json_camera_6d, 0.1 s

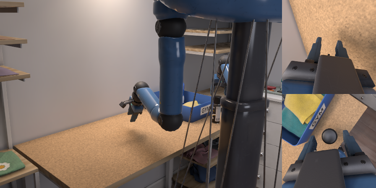R 456 -10 1710, 1 73 68, 100 1 -2, 70. L -52 123 1600, -24 67 70, 32 74 -59, 39. Base. Camera 615, 1 -97 -26
{"right": {"position": [0.456, -0.010, 1.710], "rotation": [0.027, -0.682, 0.731, 1.000, 0.015, -0.023], "gripper": 0.070}, "left": {"position": [-0.052, 0.123, 1.600], "rotation": [0.915, -0.085, 0.393, 0.323, 0.739, -0.592], "gripper": 0.039}, "base": [0.000, 0.000, 0.000]}

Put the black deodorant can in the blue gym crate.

{"right": {"position": [0.456, -0.005, 1.711], "rotation": [0.026, -0.681, 0.732, 1.000, 0.014, -0.023], "gripper": 0.070}, "left": {"position": [-0.052, 0.123, 1.600], "rotation": [0.915, -0.085, 0.393, 0.323, 0.739, -0.592], "gripper": 0.039}, "base": [0.000, 0.000, 0.000]}
